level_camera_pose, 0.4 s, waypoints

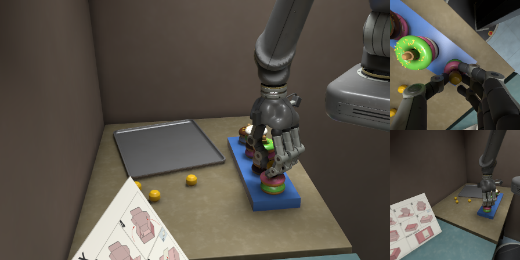R 172 524 968, 2 100 -2, 64 -2 -77, 25, tips 0 -25 176, 30 15 177, 0 23 179, -30 17 177. Camera 629, -1 40 91, 100 3 0
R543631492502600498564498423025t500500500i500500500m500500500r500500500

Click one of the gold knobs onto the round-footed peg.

R543632492502600498565498424031t500495500i500504500m500504500r500504500
